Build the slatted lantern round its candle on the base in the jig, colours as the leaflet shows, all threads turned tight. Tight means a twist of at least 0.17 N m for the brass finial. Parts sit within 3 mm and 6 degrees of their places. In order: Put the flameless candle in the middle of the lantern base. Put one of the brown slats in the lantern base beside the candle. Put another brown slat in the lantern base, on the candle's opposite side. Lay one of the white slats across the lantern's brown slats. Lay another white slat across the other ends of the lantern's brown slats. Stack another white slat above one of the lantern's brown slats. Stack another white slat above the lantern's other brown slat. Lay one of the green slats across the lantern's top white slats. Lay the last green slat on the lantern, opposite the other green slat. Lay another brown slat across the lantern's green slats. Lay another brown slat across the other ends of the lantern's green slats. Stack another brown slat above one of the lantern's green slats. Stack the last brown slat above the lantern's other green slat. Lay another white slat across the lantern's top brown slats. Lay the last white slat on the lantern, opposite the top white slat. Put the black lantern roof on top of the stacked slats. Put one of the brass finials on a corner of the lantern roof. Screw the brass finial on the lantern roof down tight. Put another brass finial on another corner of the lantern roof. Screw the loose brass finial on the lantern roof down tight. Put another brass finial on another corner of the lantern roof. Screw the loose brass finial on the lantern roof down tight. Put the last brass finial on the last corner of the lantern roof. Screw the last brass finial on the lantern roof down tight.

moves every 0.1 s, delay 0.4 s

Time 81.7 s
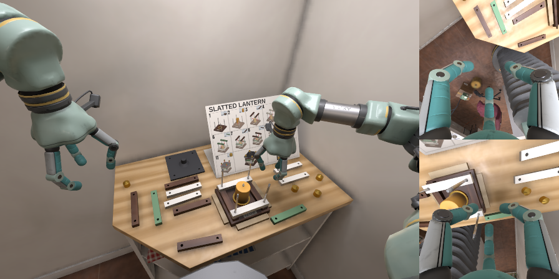C537 R552614362500600499590499456044t500470646i526515647m474515646e610551322 L434571322500600500593500536064t500540647i535480647m466480647e383521274

R526515524501524500500
R538523534500511500500
R546527541
R547529542
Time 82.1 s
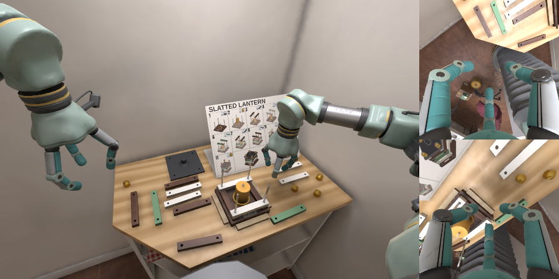C537 R556617366500600500559500420044t500470646i526515647m474515646e611553321 L434571322500600500593500536064t500540647i535480647m466480647e383521274

R542525539
R536521533
R527515525
R520511517
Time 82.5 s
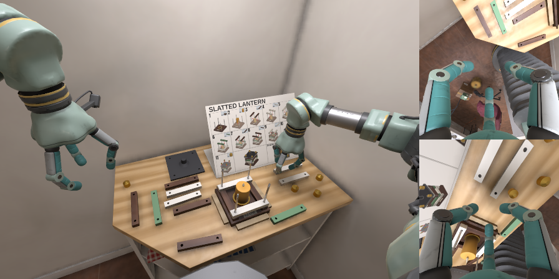C537 R569625378499600499535500406044t500470646i526515647m474515646e611557321 L434571322500600500593500536064t500540647i535480647m466480647e383521274

R511505509
hold
hold
hold
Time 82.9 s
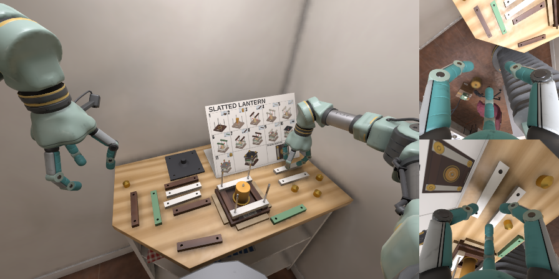C537 R582633390499600499535499406044t500470646i526515647m474515646e605561325 L434571322500600500593500536064t500540647i535480647m466480647e383521274

R497504499
R496509499501501500500
R496515499
R498516499
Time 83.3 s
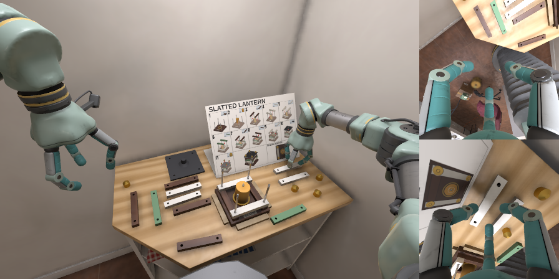C537 R586636394500600500535500406044t500470646i526515647m474515646e604562327 L434571322500600500593500536064t500540647i535480647m466480647e383521274

R499515498
R499512498
R499508498
R499506499
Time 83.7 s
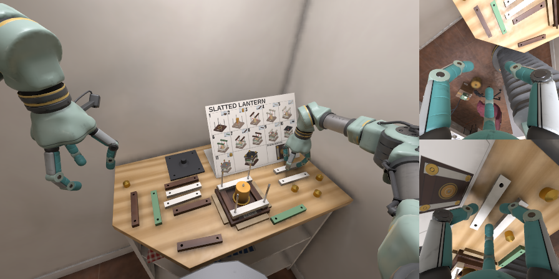C537 R585640394500600500534500406044t500470646i526515647m474515646e603563327 L434571322500600500593500536064t500540647i535480647m466480647e383521274

hold
hold
hold
Rt500504500i496498500m503498500
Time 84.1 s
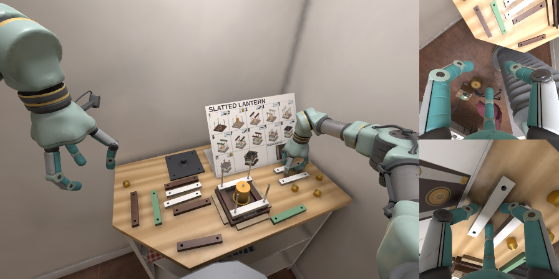C537 R585645394500600500534500406044t500470646i526515647m474515646e602566327 L434571322500600500593500536064t500540647i535480647m466480647e383521274

Rt500512500i490494500m510494500
hold
Rt500502499i496497498m504498499
Rt500504497i494496496m505496497
hold
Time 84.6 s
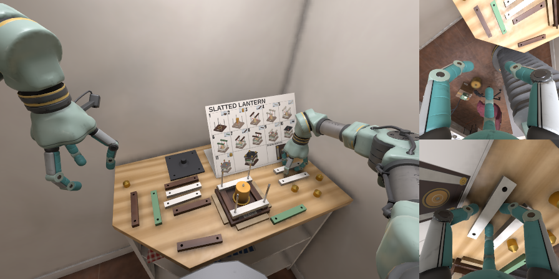C537 R585646394500600500534500406041t500472646i524514647m475514646e602566328 L434571322500600500593500536064t500540647i535480647m466480647e383521274

R499496498t500508498i495496498m504495498
R498486497500499499500i497496499e498490503
R495474496500495499500t500506498i495496498m505496498e501485501
R486467490500483500500t500506498
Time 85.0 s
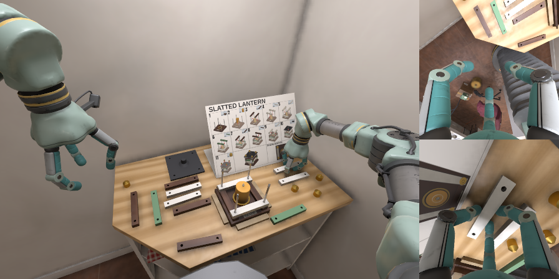C537 R585646394500600500534500406027t500476646i517511645m482511646e602566328 L434571322500600500593500536064t500540647i535480647m466480647e383521274

R476466483500471500500
R470468479500462500500i499496500m500496500
R467469478500460500500
R467470477499460500500i499496499m501497499
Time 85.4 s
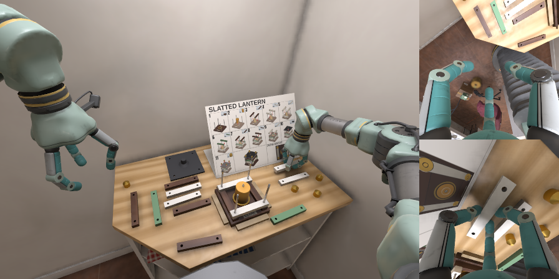C537 R585642394500600500536500407025t500477647i515511645m484511645e603564327 L434571322500600500593500536064t500540647i535480647m466480647e383521273

R466470477499460500500
R467470477500459500500
R467470477500459500500
R467470477500460500500
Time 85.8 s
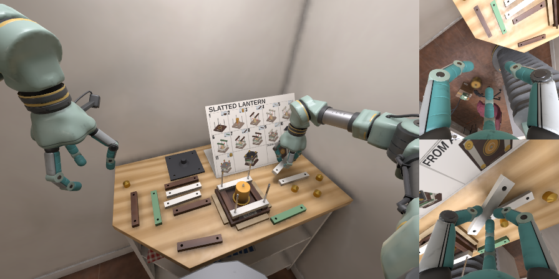C537 R573629387500600501576500435021t500478646i513510645m486510645e606557325 L434571322500600500593500536064t500540647i535480647m466480647e383521274

R466470478499460500500
R466471477499461500500
R464471476499465500500
R458472472500477500500
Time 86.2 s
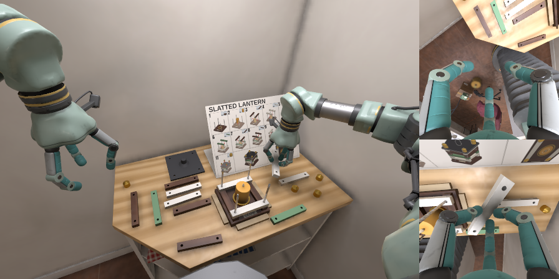C537 R561619378500600501598500482021t500478646i513510645m486510645e607552324 L434571322500600500593500536064t500540647i535480647m466480647e383521274

R451474467500489500500
R447481464
R445488463
R450497466e468495519
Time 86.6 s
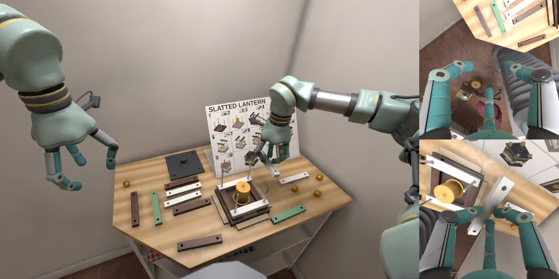C537 R548608370500600500596500530021t500478646i513510645m486510645e605547326 L434571322500600500593500536064t500540647i535480647m466480647e383521274

R457503471
R472510480
R485514488
R495511495
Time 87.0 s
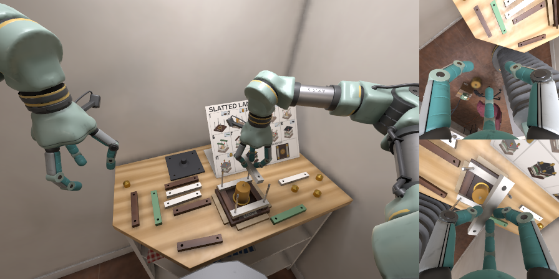C537 R529602358501600500594499535021t500478646i513510645m486510645e596543332 L434571322500600500593500536064t500540647i535480647m466480647e383521274

hold
R500500499500500501500
hold
hold
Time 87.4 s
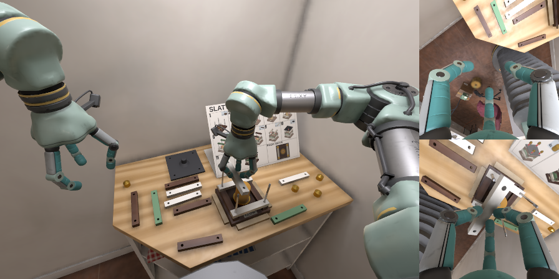C537 R520605351501600500594499535021t500478646i513510645m486510645e588543337 L434571322500600500593500536064t500540647i535480647m466480647e384521274

hold
R501486499
R506475502
R523475510
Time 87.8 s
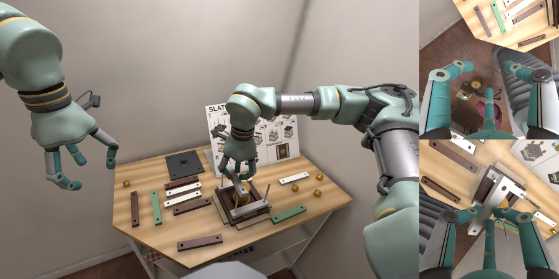C537 R519607351500600500594500534021t500478646i513510645m486510645e588544337 L434571322500600500593500536064t500540647i535480647m466480647e383521274

R541485519
R554496525
R557504527
R555515527
R551524525
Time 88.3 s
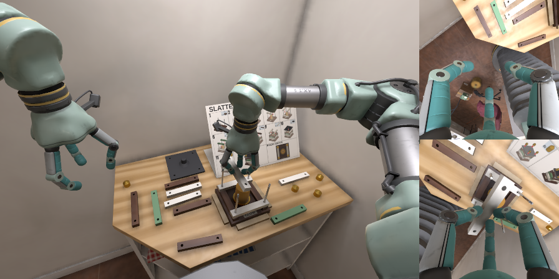C537 R522601352500600500594500535021t500478646i513510645m486510645e591541335 L434571322500600500593500536064t500540647i535480647m466480647e384521274

R545535522
R538543518
R527552512
R517556507
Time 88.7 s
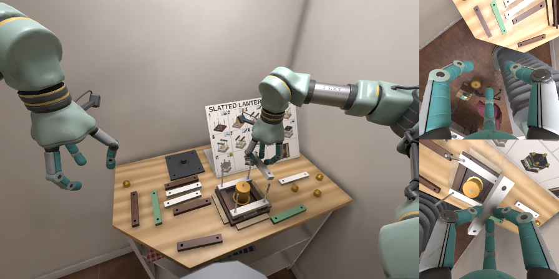C537 R540601361499600500594501534021t500478646i513510645m486510645e603543327 L434571322500600500593500536064t500540647i535480647m466480647e383521274

R508554503
R503547500
R500536499
R499525498
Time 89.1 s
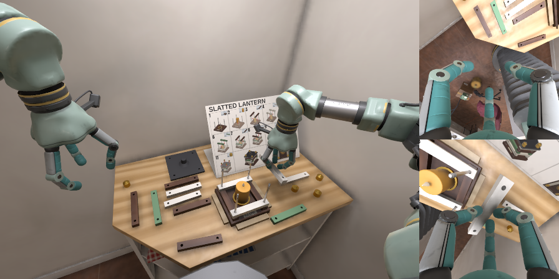C537 R557618370499600500594501534021t500478646i513510645m486510645e609550323 L434571322500600500593500536064t500540647i535480647m466480647e383521274

R499513499
hold
hold
R499498498
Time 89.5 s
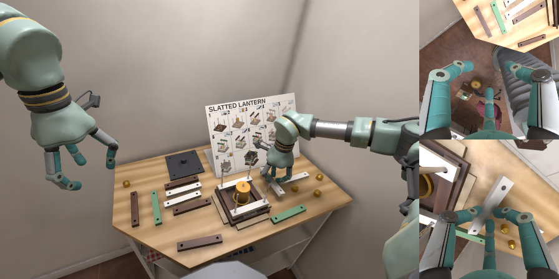C537 R559637371500600500594500535021t500478646i513510645m486510645e608558324 L434571322500600500593500536064t500540647i535480647m466480647e383521274

hold
hold
R500501499
R500503499
R500505499
